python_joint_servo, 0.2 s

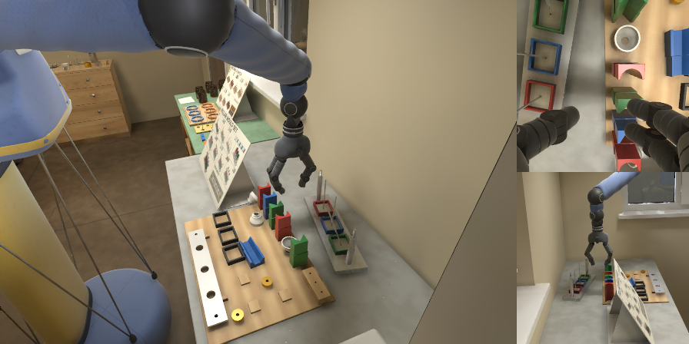R joints 93 41 -115 91 -68 2 -36, 805 -326 927, -1 -2 -100, -100 8 1, 53, tips 0 -38 177, 15 37 178, -15 37 178. Torso joints 843. Base. Camera 462 -1011 1471, 27 79 -54, 94 -34 -4
arm.servo_j([1.628, 0.720, -2.015, 1.584, -1.190, 0.028, -0.626])
arm.gripper.move(0.053)
arm.move_thumb(0.000, -0.038, 0.177)
arm.move_index(0.015, 0.037, 0.178)
arm.move_middle(-0.015, 0.037, 0.178)
torso.move(0.843)
base.move(0.000, 0.000, 0.000)

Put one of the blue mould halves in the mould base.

arm.servo_j([1.606, 0.698, -2.016, 1.669, -1.165, -0.019, -0.569])
arm.move_thumb(0.000, -0.039, 0.177)
torso.move(0.842)
